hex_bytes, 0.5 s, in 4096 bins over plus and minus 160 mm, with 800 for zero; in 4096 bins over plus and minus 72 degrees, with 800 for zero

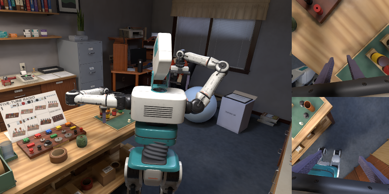R 268 478 1415, 0 100 0, 100 0 -5, 128. L -303 794 1419, -1 100 0, -21 0 98, 45. Base. Camera 884, 2 37 93, 100 -5 0

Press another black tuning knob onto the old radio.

8008008008008008000002CDACE82B800800800A52800800800
